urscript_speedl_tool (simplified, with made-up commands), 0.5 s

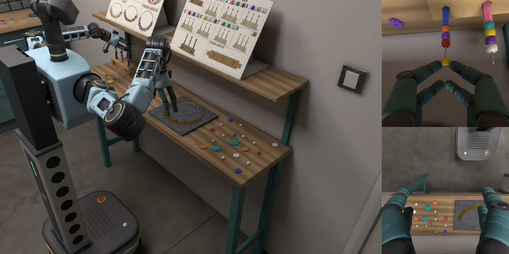R -110 635 1033, 0 100 0, -68 0 73, 112, tips 19 -66 131, 19 66 131, -19 66 131, -19 -66 131. L -368 733 1836, 68 58 45, -55 0 83, 9, tips 18 13 131, 19 -12 130, -19 -9 129, -19 7 129. Base. Camera 1706, 0 58 81, 100 -1 0

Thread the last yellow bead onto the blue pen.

right: speedl(in_tool([0.000, 0.000, 0.000, 0.00, 0.00, 0.00]), a=5)
right: rq_move(0)
right: set_thumb([0.000, 0.000, 0.000])
right: set_index([0.000, 0.000, 0.000])
right: set_middle([0.000, 0.000, 0.000])
right: set_ring([0.000, 0.000, 0.000])
left: speedl(in_tool([0.020, 0.000, 0.014, 0.00, 0.00, 0.00]), a=5)
left: rq_move(255)
left: set_thumb([0.000, 0.004, 0.002])
left: set_index([0.000, -0.008, 0.004])
left: set_middle([0.000, 0.000, 0.000])
left: set_ring([0.000, 0.000, 0.000])
set_base([0.000, 0.000, 0.000])
